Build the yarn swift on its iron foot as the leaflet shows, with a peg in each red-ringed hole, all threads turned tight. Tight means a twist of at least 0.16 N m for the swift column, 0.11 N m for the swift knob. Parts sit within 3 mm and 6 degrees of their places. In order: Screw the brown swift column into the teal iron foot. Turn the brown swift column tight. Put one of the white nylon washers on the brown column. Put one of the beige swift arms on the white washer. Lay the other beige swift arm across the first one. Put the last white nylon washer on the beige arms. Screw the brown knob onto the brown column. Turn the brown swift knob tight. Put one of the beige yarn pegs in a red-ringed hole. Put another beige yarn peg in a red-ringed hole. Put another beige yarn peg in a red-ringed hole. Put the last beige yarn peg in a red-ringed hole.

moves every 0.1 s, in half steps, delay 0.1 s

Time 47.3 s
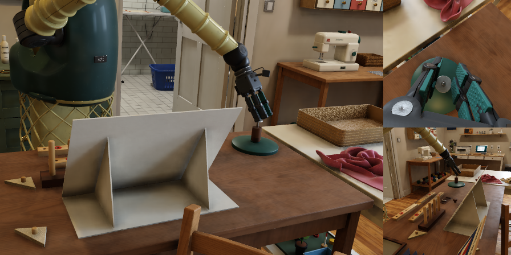C519 R571611609547583470447499415028e444497613

R500512500
R499516502
R499518502
R500518500
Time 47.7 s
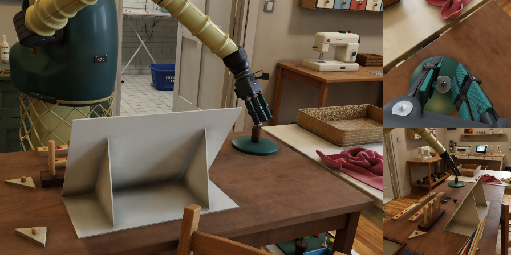C519 R571615609547583470447499415028e445498613

R500514500
R500508500
hold
hold
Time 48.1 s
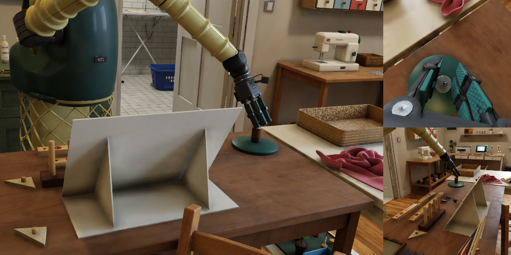C519 R571617609547583470447499415028e446500613

R500500500500500500519
hold
hold
hold
hold
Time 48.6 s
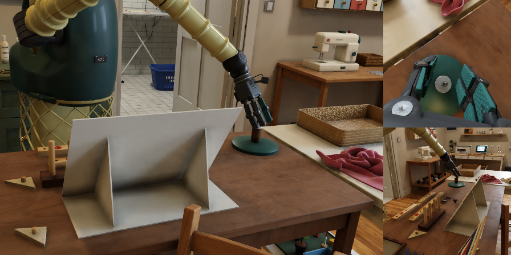C519 R571617609547583470447499415048e446500613

hold
R498492503
R494482505
R485470506500498500500
R475464506500496500508
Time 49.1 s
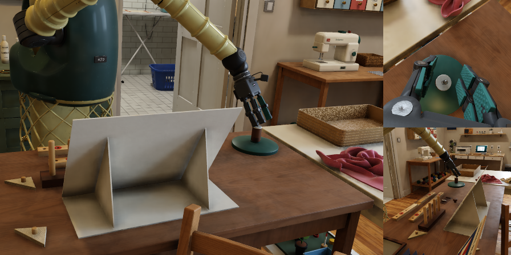C519 R569614610547583470448499415048e444496613

R458466503498492499500e464454498
R441474498497488498500
R426488488498482496500
R413502481499476494500
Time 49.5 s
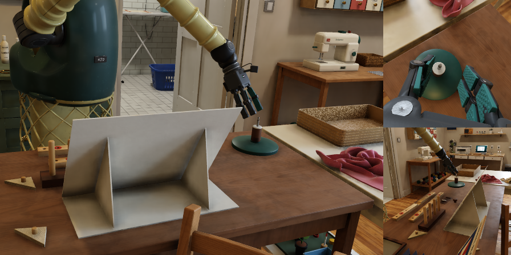C519 R559608610551581472454499411056e437488612

R406512475499472494500
R403514475499472494500
R401516477499472494500
R403516475499472494500
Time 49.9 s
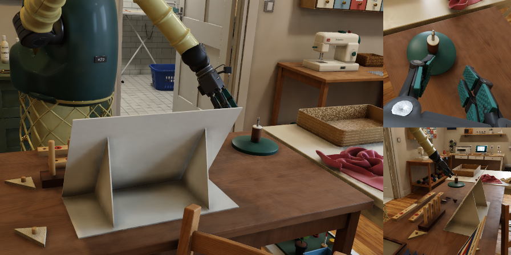C519 R536610604561578485476500403056e415482596

R403516475499470494500
R404514477499470494500
R403514478500472493500
R404514477500472493500
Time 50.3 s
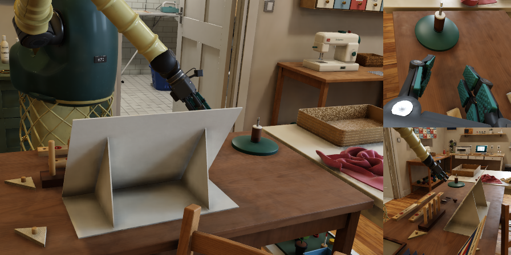C519 R514614599567574498498500400056e389490575

R404514474500474493500
R404514477501474496500
R403514478501474496500
R403514475501478496500
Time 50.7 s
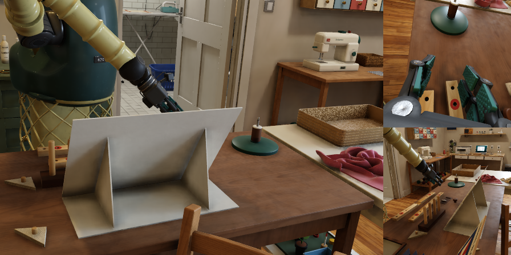C519 R492616594569571512518499402056e365495565

R404514474502480497500
R404514474502482497500
R406514475502484497500
R403516476501486498500
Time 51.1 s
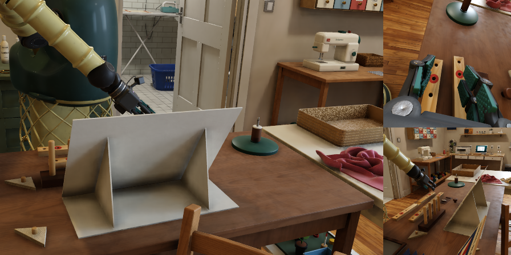C519 R471619589570568523531500405056e344497564

R404514474500490500500
R406514475500492500500
R414512477
R426510478500498500500
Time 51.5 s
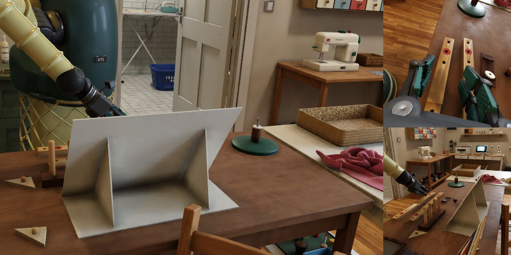C519 R450622584569567528537500407056e326497566

R449508484
R470506490500498503500
R488502493
hold
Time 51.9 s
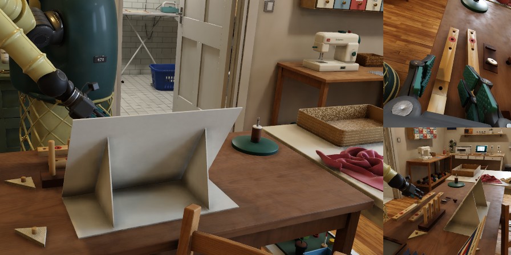C519 R442623581569567529538500408056e320496568

hold
hold
R500508500
R502516501
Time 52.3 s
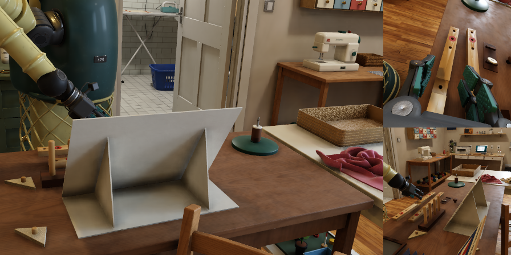C519 R442624581568567529538501408056e321496568

R502528501
R502538501
R502540501
R500534500
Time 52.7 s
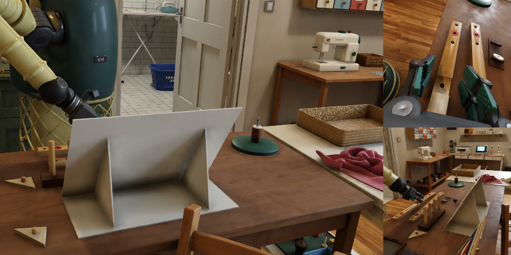C519 R442631581568567529538501408056e322501565

R500520500
R500510500
R502504501
hold
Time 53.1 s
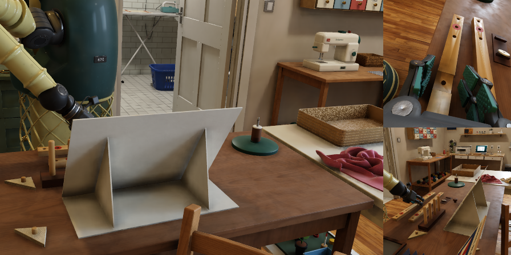C519 R442635581568567529538501408056e322507562

hold
R500500500498500499460
R500500500498500499460
R499498502500500500460
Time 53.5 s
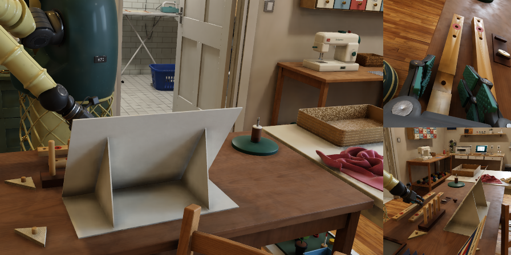C519 R442635581569567528538500408042e321508562

R502498501500500500460
R502500501500500500490
R500500500500500500490
R500498500500500500490
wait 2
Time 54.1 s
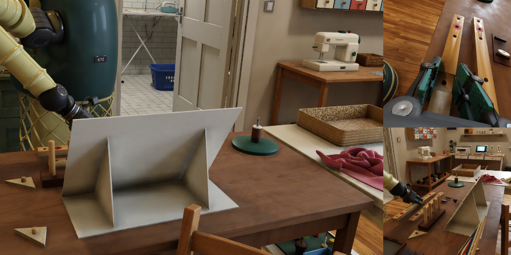C519 R442635581569567528538500408033e321508562

hold
hold
hold
R500498503
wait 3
R502490501
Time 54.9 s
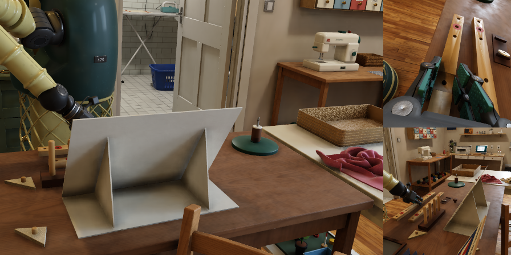C519 R442635581569567528538500408033e321507562

R502482501
R499468502
R502454501e499462522
R515448504500498500500e513452523
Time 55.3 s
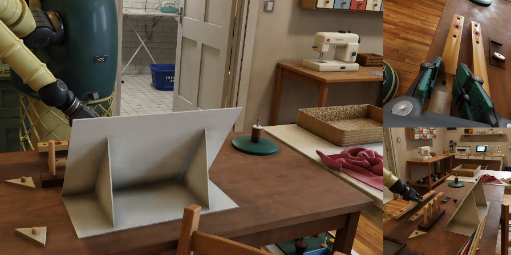C519 R442628581569567528538500407033e320502565

R531450506500494500500e534452518
R555460507500488500500e564460509
R575470510500484500500e584472499
R589480513500480500500e598484495
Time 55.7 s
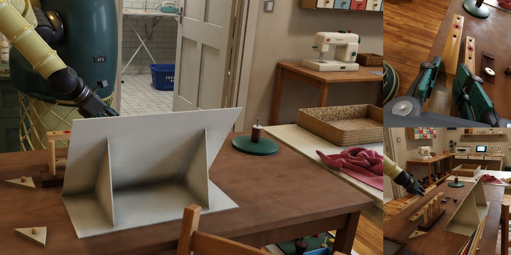C519 R451620583567567533544500410033e328494568

R596482513500480500500e604490497
R599482513500480500500
R599482513501480498500
R599482513500480497500
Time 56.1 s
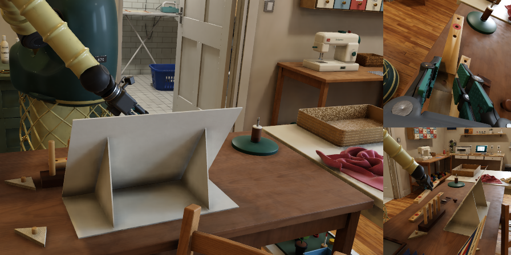C519 R473616585560567543558501419033e352490568

R597484512498480499500
R597482512500480500500
R599482513500480500500
R599484513498480499500
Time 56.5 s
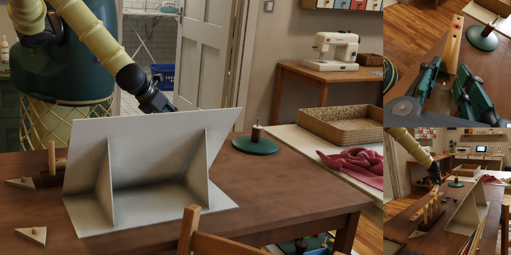C519 R497612588551567554572501431033e382490572

R597484512500480497500
R597484512501480498500
R596484513500482500500
R597482515498482499500
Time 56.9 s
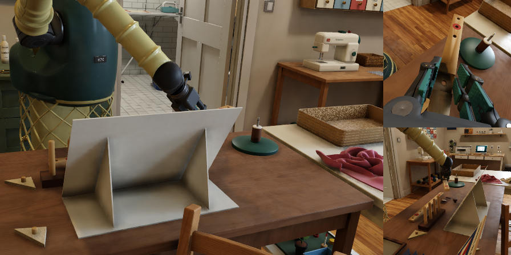C519 R519609591542567561582501443033e403495578

R599482513500480497500
R599484513501480498500
R597486512500482500500
R587486512498484499500
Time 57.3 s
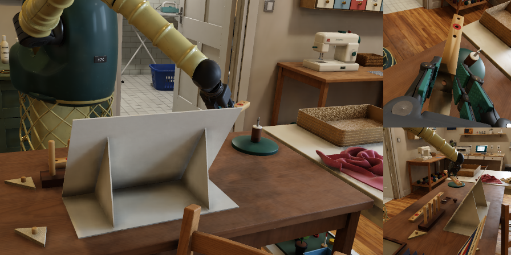C519 R541606594531567567590501457033e424505585

R574486512500486497500
R551490509501490498500
R530494503500494500500
hold
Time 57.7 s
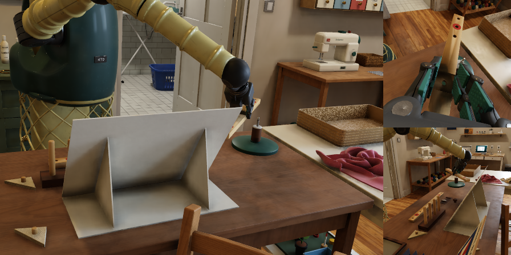C519 R553604596526567570594501465033e434512590

R502498501
hold
hold
hold
hold
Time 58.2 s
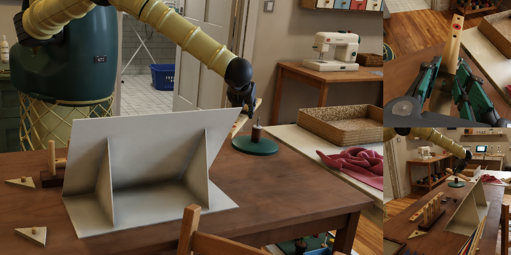C519 R553604596525567570594500465033e436513590

R505498504
R510498510
R518500519
R524500524
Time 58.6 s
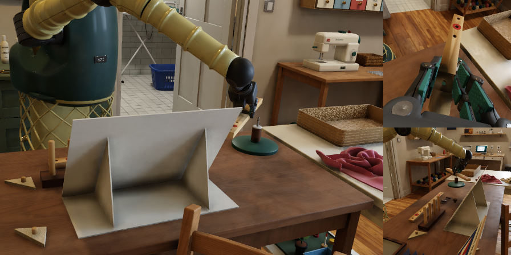C519 R555604597525567570594500466033e436513591

R530500530
R533500536501500498500
R535500537
R536500535
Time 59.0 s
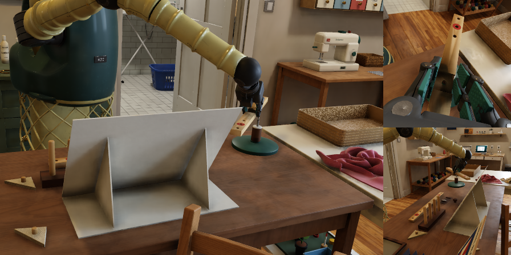C519 R562604604525567570594500466033e441516595

R531502532
R525506527
R518508519
R510512510
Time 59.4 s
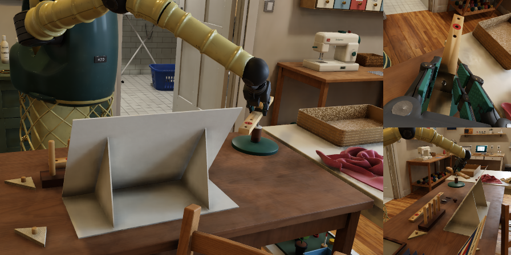C519 R569605611525567570594500466033e447519600

R504516505
R500516503
R500516500
R500514500
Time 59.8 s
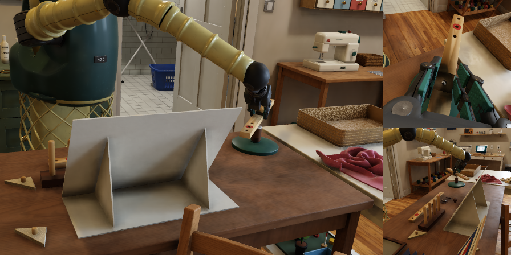C519 R569609612526566570594500466033e448522600

R500508500
R500502500
R500500500
hold
hold
